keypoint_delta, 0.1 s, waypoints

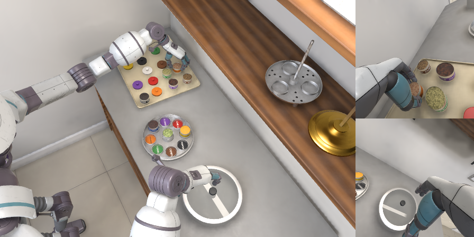R 62 1081 402, 0 100 0, 92 0 40, 119, tips 21 -14 152, 30 130 154, 6 130 155. L -11 1303 1196, 0 100 1, -98 0 20, 44, tips 22 -27 153, 30 -90 154, 6 -92 154. Base. Camera 1353, 0 84 54, 100 0 0

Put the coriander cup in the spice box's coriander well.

R500500500 L500493501515500495485500501t500490499i500506499m500504499 B500500500
